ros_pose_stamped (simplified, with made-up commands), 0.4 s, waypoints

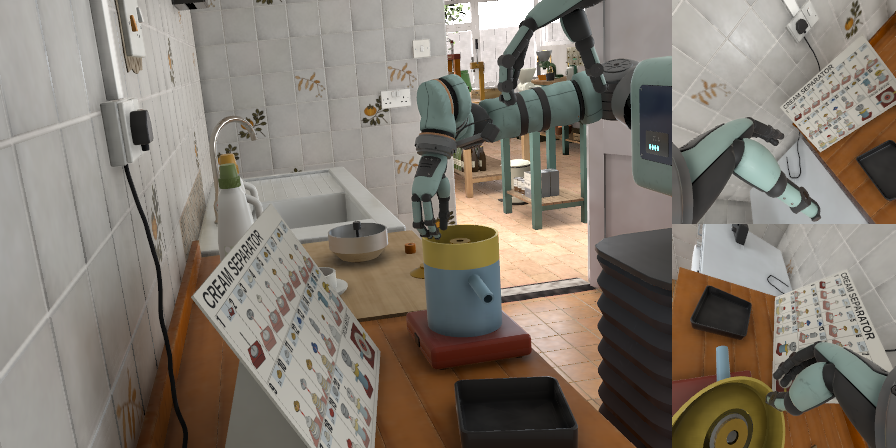R 486 33 225, -17 -15 -97, 74 64 -23, 17, tips 13 25 105, 20 54 105, 6 54 105. L 443 382 450, 0 0 -100, -100 0 0, 81, tips 13 10 103, 18 -89 104, 3 -90 105. Base. Camera 747 1065 502, -9 -97 -23, -99 12 -10
right_pose: {position: {x: 0.4858, y: 0.0330, z: 0.2251}, orientation: {x: -0.413, y: -0.904, z: 0.104, w: 0.045}}
right_gripper: {position: 0.0165}
right_thumb: {thumb_x: 0.0128, thumb_y: 0.0248, thumb_z: 0.1045}
right_index: {index_x: 0.0200, index_y: 0.0540, index_z: 0.1051}
right_middle: {middle_x: 0.0055, middle_y: 0.0539, middle_z: 0.1053}
left_pose: {position: {x: 0.4433, y: 0.3817, z: 0.4502}, orientation: {x: 0.707, y: -0.707, z: 0.000, w: 0.001}}
left_gripper: {position: 0.0806}
left_thumb: {thumb_x: 0.0127, thumb_y: 0.0103, thumb_z: 0.1033}
left_index: {index_x: 0.0178, index_y: -0.0890, index_z: 0.1043}
left_middle: {middle_x: 0.0034, middle_y: -0.0895, middle_z: 0.1053}
base: {forward: 0.0000, left: 0.0000, turn_left: 0.000}

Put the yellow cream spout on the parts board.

right_pose: {position: {x: 0.4854, y: 0.0327, z: 0.2163}, orientation: {x: -0.409, y: -0.905, z: 0.104, w: 0.046}}
right_gripper: {position: 0.0166}
right_thumb: {thumb_x: 0.0129, thumb_y: 0.0250, thumb_z: 0.1045}
right_index: {index_x: 0.0201, index_y: 0.0542, index_z: 0.1051}
right_middle: {middle_x: 0.0055, middle_y: 0.0542, middle_z: 0.1060}
left_pose: {position: {x: 0.4433, y: 0.3813, z: 0.4504}, orientation: {x: 0.707, y: -0.707, z: 0.000, w: 0.001}}
base: {forward: 0.0001, left: 0.0000, turn_left: 0.000}
